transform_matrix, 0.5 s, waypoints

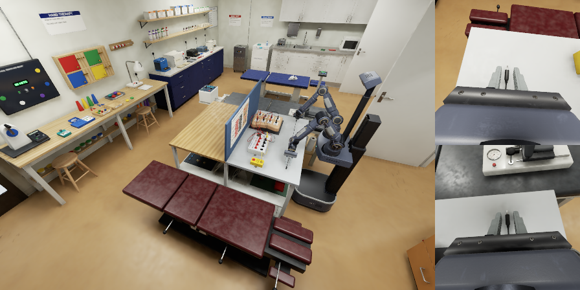R 429 -401 52, 1 -70 -71, -100 -1 0, 26. L 407 481 52, -2 71 -71, 100 2 0, 26. Base. Camera 474 1802 1270, 34 -69 -64, -90 -43 -2
right matrix: 0.009 -1.000 0.010 0.429 -0.709 -0.014 -0.705 -0.401 0.705 -0.001 -0.709 0.052; gripper: 0.026
left matrix: -0.015 1.000 -0.017 0.407 0.708 0.023 0.705 0.481 0.706 -0.001 -0.709 0.052; gripper: 0.026
base: 0.000 0.000 0.000

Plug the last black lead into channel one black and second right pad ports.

right matrix: 0.009 -1.000 0.010 0.431 -0.709 -0.014 -0.705 -0.401 0.705 -0.001 -0.709 0.015
left matrix: -0.015 1.000 -0.017 0.408 0.709 0.023 0.705 0.480 0.706 -0.002 -0.709 0.016
